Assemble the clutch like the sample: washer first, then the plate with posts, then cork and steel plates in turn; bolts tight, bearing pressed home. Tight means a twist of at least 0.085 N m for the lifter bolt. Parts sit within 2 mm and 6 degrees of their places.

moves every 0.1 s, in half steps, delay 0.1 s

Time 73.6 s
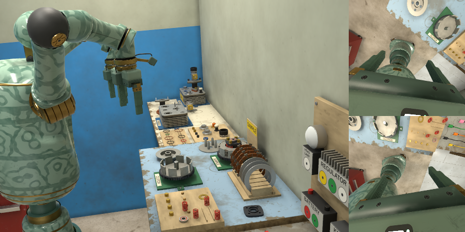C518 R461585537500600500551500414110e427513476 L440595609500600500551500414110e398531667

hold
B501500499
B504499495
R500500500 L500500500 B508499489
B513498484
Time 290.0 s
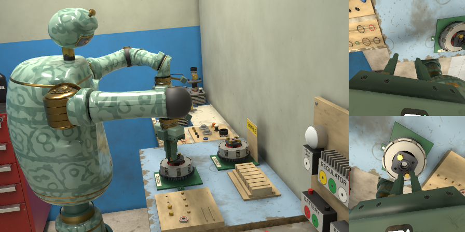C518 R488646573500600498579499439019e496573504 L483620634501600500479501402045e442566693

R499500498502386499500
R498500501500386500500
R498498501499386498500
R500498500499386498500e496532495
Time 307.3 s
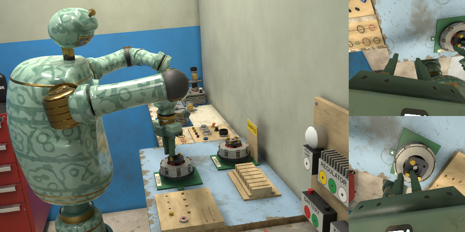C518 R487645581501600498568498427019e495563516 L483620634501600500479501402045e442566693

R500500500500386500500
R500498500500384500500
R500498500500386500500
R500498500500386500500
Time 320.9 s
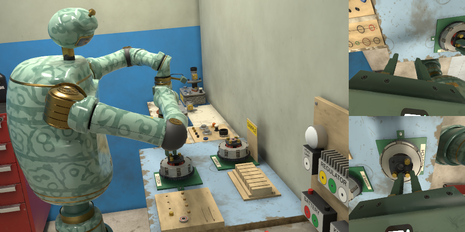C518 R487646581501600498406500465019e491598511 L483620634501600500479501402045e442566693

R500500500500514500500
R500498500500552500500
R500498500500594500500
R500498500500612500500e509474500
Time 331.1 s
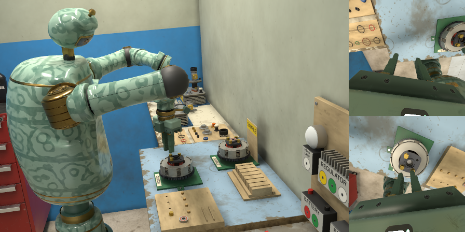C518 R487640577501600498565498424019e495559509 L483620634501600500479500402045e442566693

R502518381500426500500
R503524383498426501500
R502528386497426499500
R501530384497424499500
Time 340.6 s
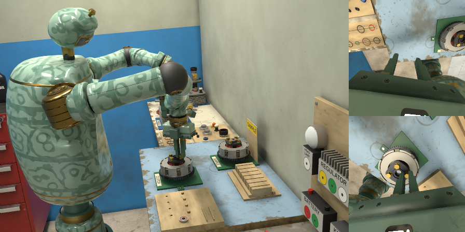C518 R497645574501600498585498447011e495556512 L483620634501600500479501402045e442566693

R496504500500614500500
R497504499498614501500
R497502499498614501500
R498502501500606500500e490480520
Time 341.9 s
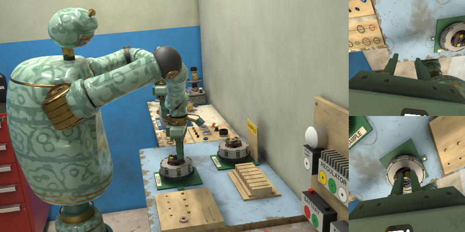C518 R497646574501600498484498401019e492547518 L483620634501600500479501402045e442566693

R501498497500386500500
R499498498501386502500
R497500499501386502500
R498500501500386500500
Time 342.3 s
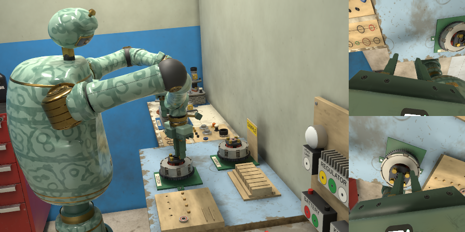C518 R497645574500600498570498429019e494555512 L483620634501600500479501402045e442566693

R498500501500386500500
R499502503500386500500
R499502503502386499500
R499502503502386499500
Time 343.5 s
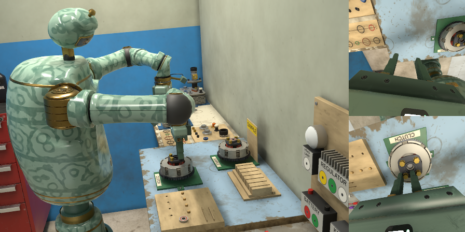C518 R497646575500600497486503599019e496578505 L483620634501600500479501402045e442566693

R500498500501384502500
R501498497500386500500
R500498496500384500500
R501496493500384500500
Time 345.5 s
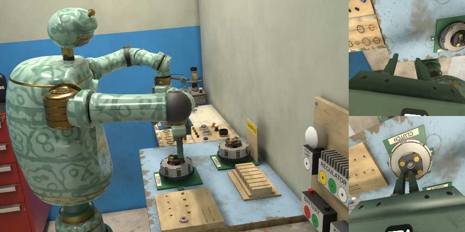C518 R497645574501600497493503600011e496575506 L483620633501600501479501402045e442566693

R495506504502616499500
R497504504503616501500e499466507
R496504502501616502500
R496502500501618502500
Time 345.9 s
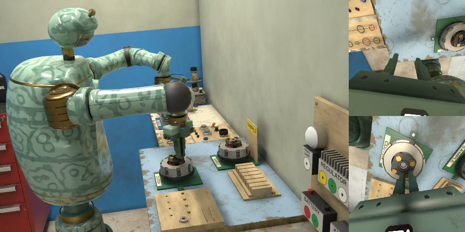C518 R497645574501600498579500561011e496567507 L483620634501600501479501402045e442566693

R497502499500618500500
R497500499500618500500
R496500497500616500500
R496500497500616500500
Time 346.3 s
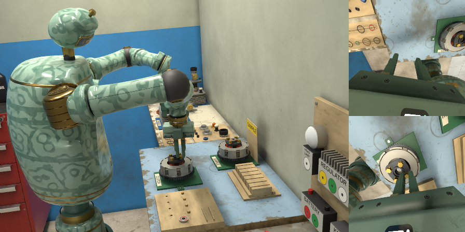C518 R497645574501600498598498478011e495560510 L483620634501600500479501402045e442566693

R497500499500614500500
R496500500498614501500
R496502502498614501500e486460527
R495502504500614500500
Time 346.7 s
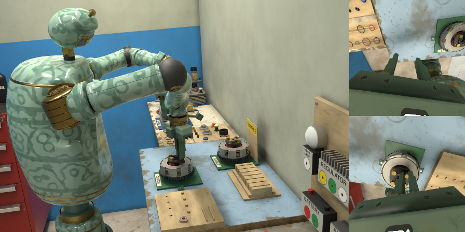C518 R498645574501600498546497411011e494553514 L483620634501600500479501402045e442566693

R495504504500608500500
R495504504500568500500
hold
R496504506503504501500
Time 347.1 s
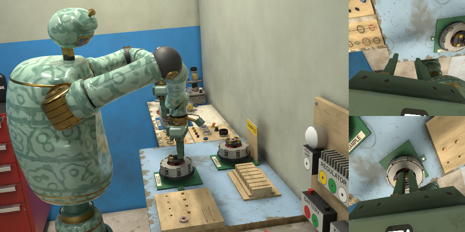C518 R498645574501600497476497403011e491546519 L483620634501600501479501402045e442566693

hold
hold
R495502504501496502510
R495502504501486502508
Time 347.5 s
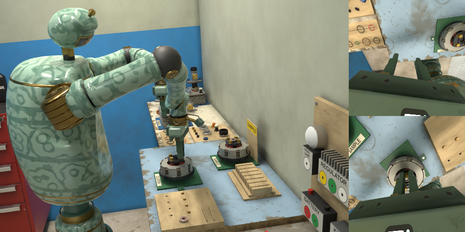C518 R498645574501600497474498403011e491546519 L483620634501600501479501402045e442566693

R498500501502448499500
R498498496503406501500
R498498496501388502500
R499500498500386500500
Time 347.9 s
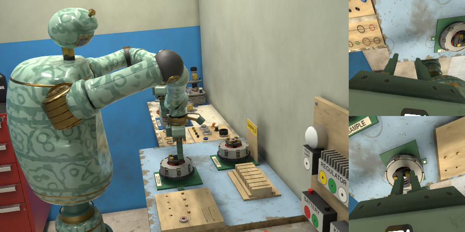C518 R497645574501600498513498401019e493550516 L483620634501600500479501402045e442566693

R500500500500386500500
R500500500500386500500
R499500498500386500500
R498500501501386502500e505528487
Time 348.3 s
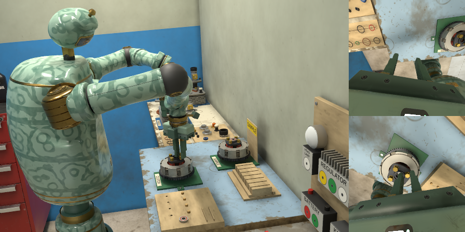C518 R497646574501600498584498446019e495558511 L483620634501600500479501402045e442566693

R499500503501386502500
R499500503502384499500
R498500501502386499500
R498500501500386500500
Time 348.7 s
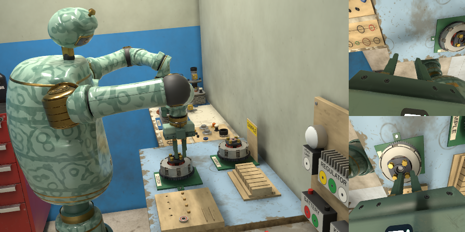C518 R497646574500600498598500519019e496565508 L483620634501600500479501402045e442566693

R500500500500386500500
R501500502500386500500
R501500502500384500500
R500500500502386499500
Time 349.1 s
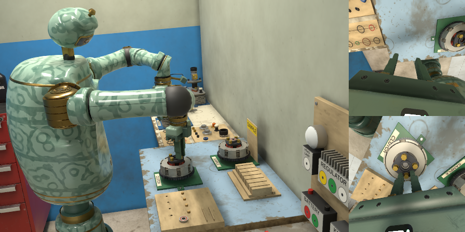C518 R497646575500600498539502592019e496572506 L483620634501600500479501402045e442566693

R500498500502386499500
R500498500500386500500
R502500499500386500500
R502500499500386500500
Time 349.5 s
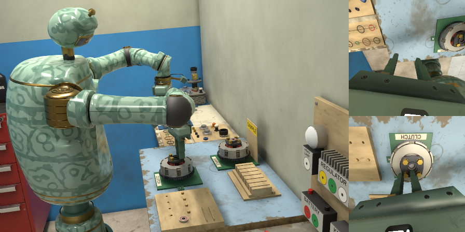C518 R497646575500600498454502589019e496579505 L483620634501600500479501402045e442566693

R501498497500386500500
R498498496500386500500
R498498496500386500500
R500500496500392500500
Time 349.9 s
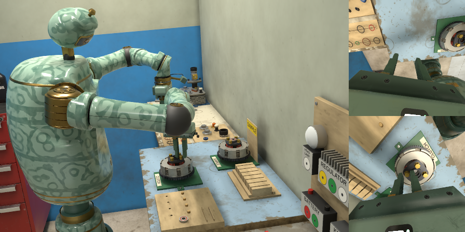C518 R497646574501600498406501533019e495585504 L483620634501600500479501402045e442566693

R501500497501432502500
R499500498500478500488
R498500501500500500500
R498498501500514500500
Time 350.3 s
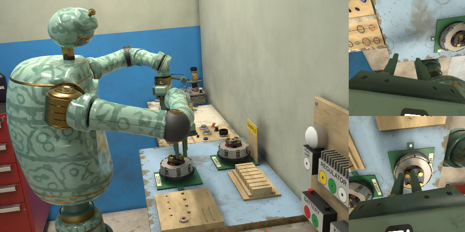C518 R497646574500600498404500471019e494589503 L483620634501600500479501402045e442566693

R499500503500552500500
R500500504500592500500
R500500504502612499500
R499500507501618497500
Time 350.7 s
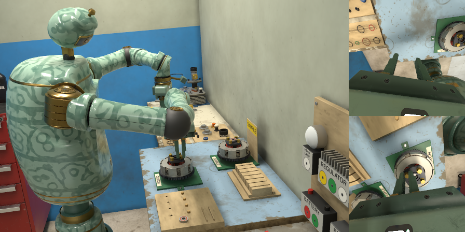C518 R497646574500600498400500508011e495586503 L483620634501600501479501402045e442566693

R499500507499618498500
R499502507500616500500
R498502505502614499500
R498502505502616499500
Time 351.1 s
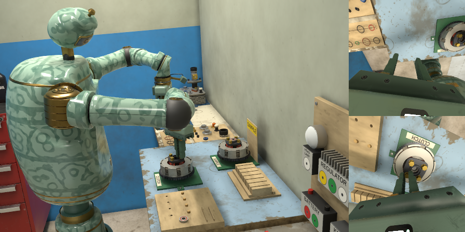C518 R497646574500600497443503582011e496579505 L483620634501600501479501402045e442566693

R498502505502616499500
R497502504502618499500
R497502504502616499500
R496502502500614500500
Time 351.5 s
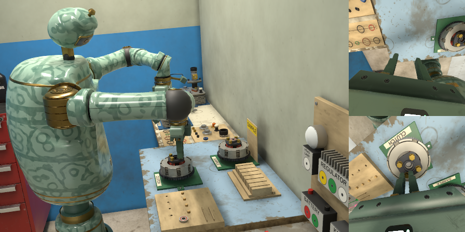C518 R497646574501600498526502596011e496573506 L483620634501600501479501402045e442566693

R496502502501616502500
R498500501501618502500
R497500499500618500500
R497500499500616500500
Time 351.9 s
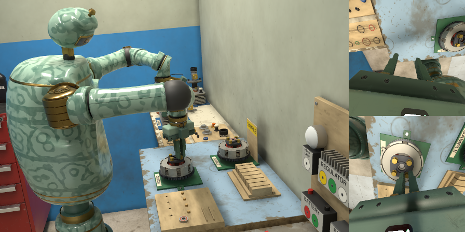C518 R497646574501600498591500542011e496567507 L483620634501600500479501402045e442566693

R497500499500614500500e495462518
R497500499500614500500
R497500499500616500500
R496500500498616501500
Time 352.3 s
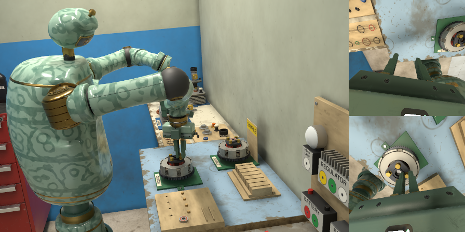C518 R497646574501600498590498457011e495559511 L483620634501600500479501402045e442566693

R496500500498614501500
R496500500500614500500
R496502502500614500500
R495502504500606500500
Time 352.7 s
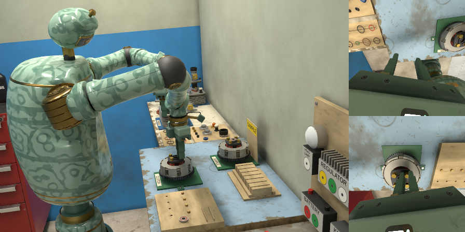C518 R498646574501600498525498403011e493551515 L484620634501600500479501402045e442566693

R495502504500566500500
hold
hold
hold
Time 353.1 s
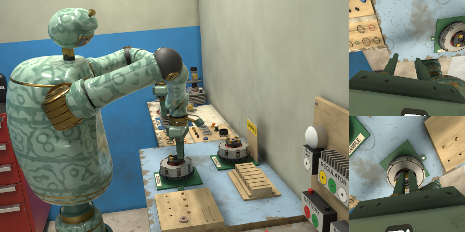C518 R498645574501600497474498403011e491547518 L483620634501600500479501402045e442566693

R498500501500500500500
hold
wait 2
R500500500500500500500
hold
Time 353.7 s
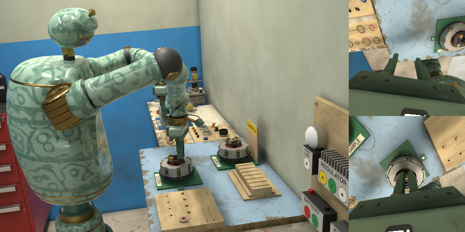C518 R498645574501600497474498404011e491547518 L483620634501600500479501402045e442566693

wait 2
R496500502500496500510
R495500503501486502508
R495500503501446502500
R499500498502406499500
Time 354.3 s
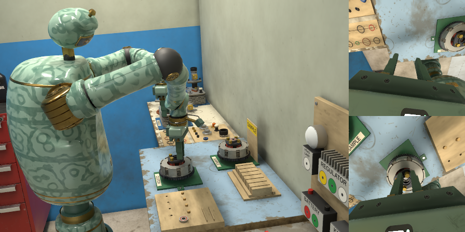C518 R498646574501600498476498403021e492547518 L483620634501600500479501402045e442566693

R501500497502390499500
R499500498500386500500
R498498501500386500500
R498498501500384500500
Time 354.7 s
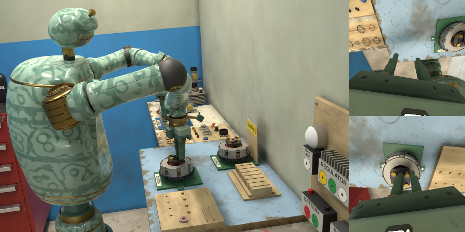C518 R497646574501600498553498415019e494555513 L483620634501600500479501402045e442566693

R497500499500386500500
R499500498500386500500
R500500500500386500500
R501500502500386500500
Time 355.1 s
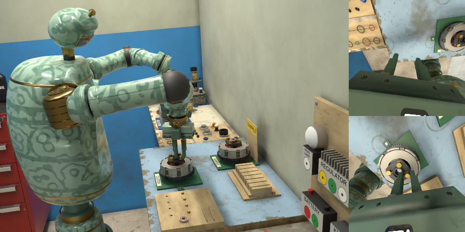C518 R497646574501600498599499487019e496563509 L483620634501600500479501402045e442566693

R498500501500384500500
R498500501500386500500
R500500500500386500500
R501498502500384500500
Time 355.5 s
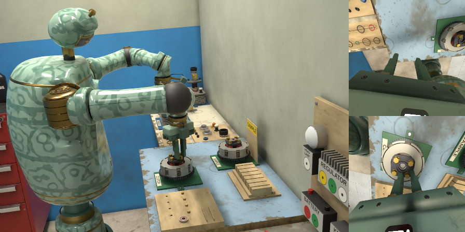C518 R497646574500600498574501567019e496570506 L483620634501600500479501402045e442566693

R501498502500386500500
R500500500500386500500
R500500500500384500500
R500500500500386500500
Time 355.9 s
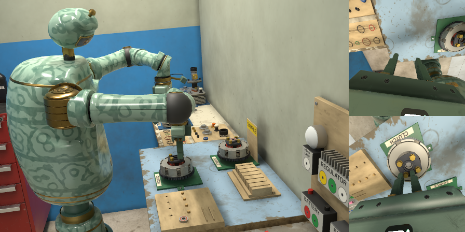C518 R497646575500600498507502600019e496577505 L483620634501600500479501402045e442566693

R501500497501386502500
R501498497501386502500
R499498498502386499500
R499500498502386499500
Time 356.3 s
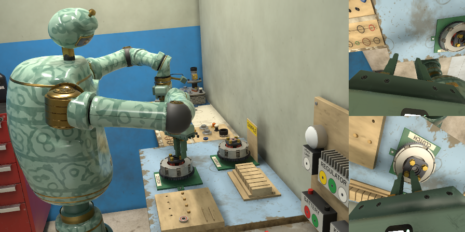C518 R497646574500600498421502561019e495583504 L483620634501600500479501402045e442566693

R499500498500386500500
R499500498500392500500
R499500498500434500500
R499500498500478500488
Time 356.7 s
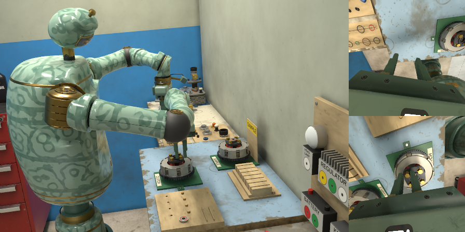C518 R497646574501600498400500490019e494589503 L483620634501600500479501402045e442566693

R500498500500500500500
R498498501500514500500
R499498503500552500500
R499498503500592500500
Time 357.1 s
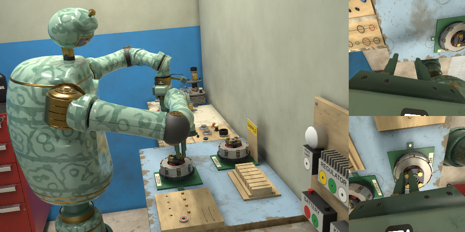C518 R497646574501600498403500475011e494590503 L483620634501600500479501402045e442566693

R500498504500612500500
R500498504500618500500
R500500504502618499500
R498500505501616497500
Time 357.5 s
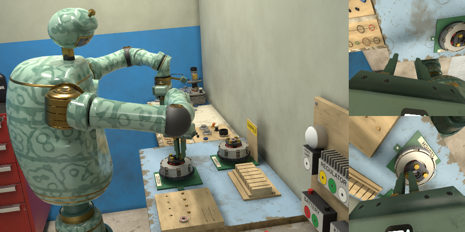C518 R497646574500600497413501550011e495584504 L483620634501600501479501402045e442566693

R497500504499614498500
R497500504500616500500
R497500504502616499500
R497500504502616499500
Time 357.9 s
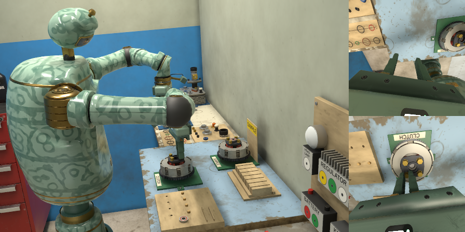C518 R497646574501600497472503596011e496577505 L483620634501600500479501402045e442566693

R496500502501616502500
R496500502501616502500
R498500501500616500500
R497500499500616500500
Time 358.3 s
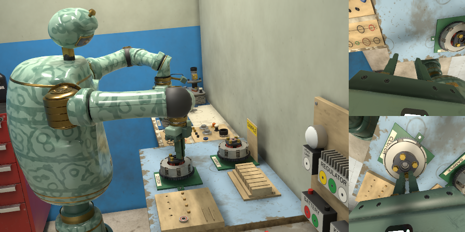C518 R497646574501600498555501583011e496571506 L483620634501600500479501402045e442566693

R497500499500614500500
R496500500500616500500e496460515
R496500500500614500500
R496500500498614501500
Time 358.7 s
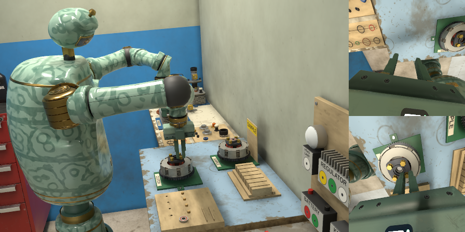C518 R497646574501600498600499499011e496564509 L483620634501600500479501402045e442566693

R497500499499616503500
R496500500501616502500
R496500500500614500500
R496500500500614500500
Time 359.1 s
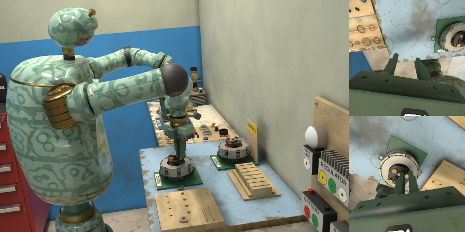C518 R498646574501600498564498423011e495556512 L483620634501600500479501402045e442566693

R496500502500614500500
R496500502500606500500
R497500504500566500500
hold
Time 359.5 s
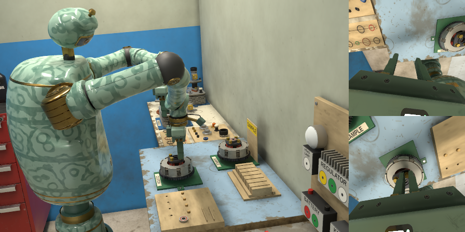C518 R498646574501600498485498401011e492549517 L483620634501600501479501402045e442566693

hold
hold
R498500501500500500500
hold
hold
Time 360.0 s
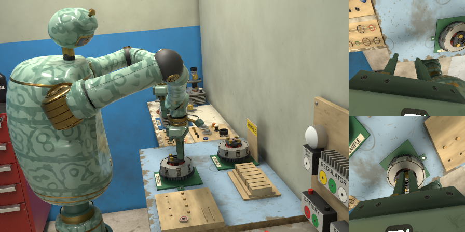C518 R498646574501600497474498404011e492548518 L483620634501600500479501402045e442566693

hold
R500500500500500500500
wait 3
R496500502500496500510
R497500504501484502508
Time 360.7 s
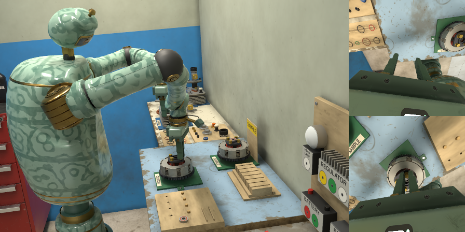C518 R498646574501600498474498404011e492548517 L483620634501600500479501402045e442566693

R496500502501446502500
R497500499500406500500
R496500497500388500500
R499498498500388500500
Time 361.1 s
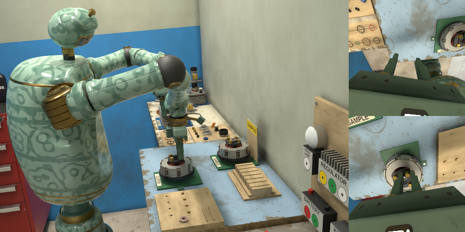C518 R497646574501600498524498403019e493552515 L483620634501600500479501402045e442566693

R500500500500386500500
R497500499501386502500
R497500499501386502500
R498500501500386500500
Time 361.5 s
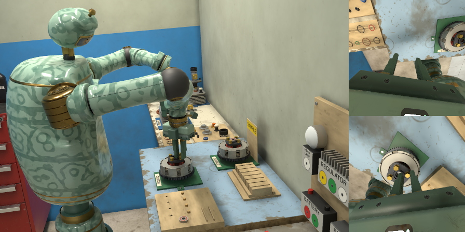C518 R497646574500600498590499455019e495560510 L483620634501600500479501402045e442566693

R500500500502386499500
R500498500502384499500
R500500500500386500500
R500500500500386500500
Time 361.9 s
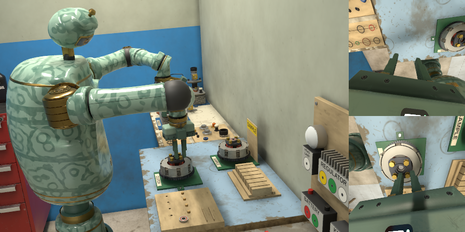C518 R497646574500600498592500540019e496568507 L483620634501600500479501402045e442566693

R500500500500386500500
R500500500500384500500
R500500500500386500500
R500498500502386499500
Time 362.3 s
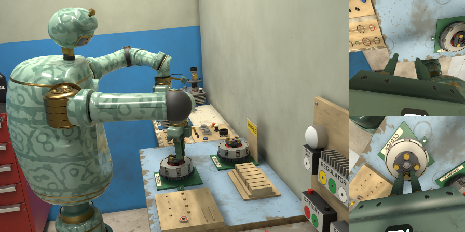C518 R497646574500600498528502596019e496574505 L483620634501600500479501402045e442566693

R500498500502386499500
R499500498500386500500
R499500498500386500500
R502500499500386500500
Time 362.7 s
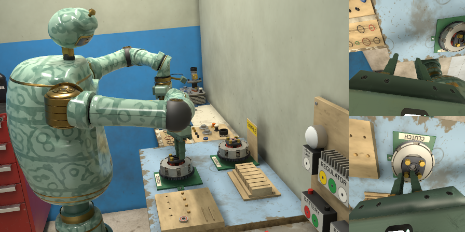C518 R497646574500600498445502583019e495581504 L483620634501600500479501402045e442566693

R500498500500384500500
R499498498500386500500
R499498498500386500500
R499500498500392500500
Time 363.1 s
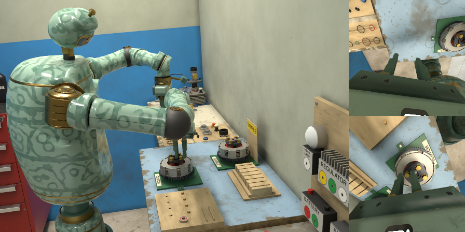C518 R497646574500600498401501512019e494587503 L483620634501600500479501402045e442566693

R499500498500434500500
R499500498500478500481
R497498499500500500500
R498498501500514500500
